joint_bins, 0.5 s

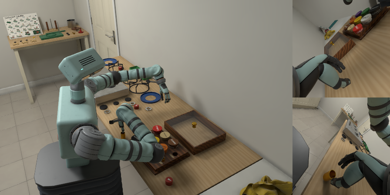R joints 68 10 -70 117 76 -86 47, 235 160 74, 0 0 -100, 0 100 0, 40, tips 13 14 105, 20 66 105, 5 66 105. L joints 54 63 -36 66 133 -91 -38, 558 359 89, 0 0 -100, -34 94 0, 27, tips 13 -19 105, 20 -59 105, 5 -59 105. Torso joints 254. Base. Camera 117 -1016 969, 19 84 -51, 97 -25 -4

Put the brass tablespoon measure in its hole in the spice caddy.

115 128 119 121 112 139 116 99 128 134 128 128 124 128 128 124 128 128 128 128 128 128 128 128 86 128 128 128 128 128 128 128 128 128 128 128 128 128
